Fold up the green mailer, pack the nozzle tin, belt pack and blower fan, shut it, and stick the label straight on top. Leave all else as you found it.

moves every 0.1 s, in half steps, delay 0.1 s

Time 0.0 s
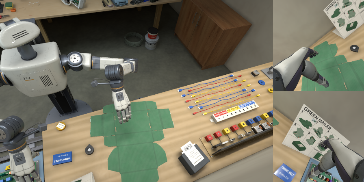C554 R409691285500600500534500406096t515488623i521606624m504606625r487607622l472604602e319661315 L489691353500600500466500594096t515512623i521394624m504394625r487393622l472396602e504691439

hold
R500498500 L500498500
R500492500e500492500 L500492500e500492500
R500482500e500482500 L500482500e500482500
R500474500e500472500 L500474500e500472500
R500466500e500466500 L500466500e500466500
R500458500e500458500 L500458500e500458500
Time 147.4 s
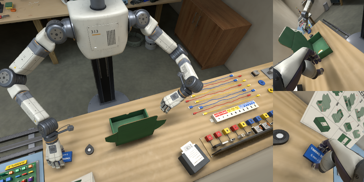C554 R413743308500600500523500403050t516514624i521580625m504578625r487578622l472577609e349673388 L559710375500600500594500534023t515472624i521435625m504434625r487434622l473431610e582679458

R523434518500474500500t499515498
R532454525500466500500i500494500m501494499
R538474526500462500500
R541486528502460499500
R539488528502458499500
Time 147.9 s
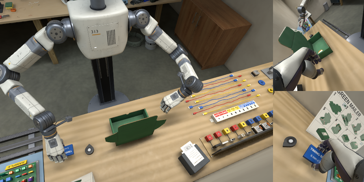C554 R419730312500600499543500410050t516513624i521578625m504577626r488577622l472574609e346665386 L559710375500600500594500534023t515472624i521435625m504434625r487434622l473431610e582679458

R539490528500458500500
R539490528500458500500
R540492529500460500500
R540490529502460499500
R540490529502460499500
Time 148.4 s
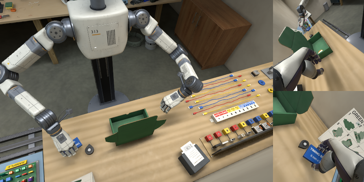C554 R429727319500600500571500430050t516513624i521578626m504577626r488577622l472574609e346663384 L559710375500600500594500534023t515472624i521435625m504434625r487434622l473431610e582679458

R539488528500458500500
R539490528500458500500
R539490528500458500500
R539490528502460499500
R539490528500460500500
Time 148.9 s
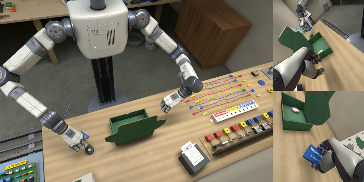C554 R439724327500600500593500462050t516513624i521578626m504577626r488577622l472574609e350664380 L559710375500600500594500534023t515472624i521435625m504434625r487434622l473431610e582679458

R540490527500460500500
R540490529500458500500
R539490528502460499500e527506476
R539490528502460499500
R540490527500460500500
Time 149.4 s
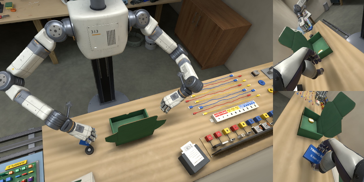C554 R448722333500600500600500492050t516513624i521578626m504577626r488577622l472574609e355667376 L559710375500600500594500534023t515472624i521435625m504434625r487434622l473431610e582679458

R539490528500458500500
R539490528500458500500
R536490527500462500500
R525494517500476500500
hold
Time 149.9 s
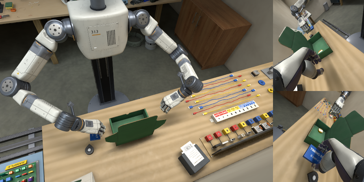C554 R457720339500600500596500527050t516513624i521578626m504577626r488577622l472574609e364669370 L559710375500600500594500534023t515472624i521435625m504434625r487434622l473431610e582679458

hold
hold
hold
hold
Rm500493498r499499500
R497500499
